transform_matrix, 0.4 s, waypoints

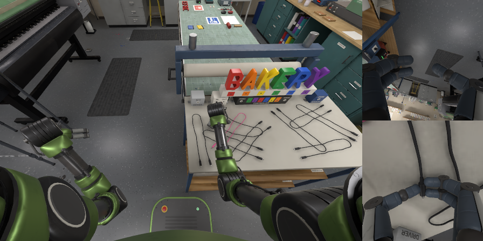R 600 -212 -2, 5 4 -100, -75 67 -1, 6, tips 0 -12 127, 12 11 128, -12 11 130. L 425 483 164, 48 -11 -87, -11 98 -19, 31, tips 0 25 130, 12 -24 131, -12 -24 131. Base. Head 0 55. Camera 104 2 750, 57 0 -82, 0 -100 0
right matrix: -0.665 -0.746 0.046 0.600 -0.745 0.666 0.039 -0.212 -0.060 -0.008 -0.998 -0.002; gripper: 0.006; thumb: 0.000 -0.012 0.127; index: 0.012 0.011 0.128; middle: -0.012 0.011 0.130
left matrix: -0.870 -0.108 0.482 0.425 -0.184 0.976 -0.113 0.483 -0.458 -0.187 -0.869 0.164; gripper: 0.031; thumb: 0.000 0.025 0.130; index: 0.012 -0.024 0.131; middle: -0.012 -0.024 0.131
base: 0.000 0.000 0.000
head: -0.001 0.960

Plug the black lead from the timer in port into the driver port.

right matrix: -0.665 -0.746 0.041 0.601 -0.745 0.666 0.043 -0.213 -0.060 -0.002 -0.998 0.001; gripper: 0.000; thumb: 0.000 -0.008 0.125; index: 0.012 0.007 0.128; middle: -0.012 0.006 0.128
left matrix: -0.870 -0.108 0.481 0.426 -0.183 0.977 -0.112 0.483 -0.458 -0.186 -0.869 0.164; gripper: 0.032; thumb: 0.000 0.025 0.129; index: 0.012 -0.024 0.130; middle: -0.012 -0.024 0.130
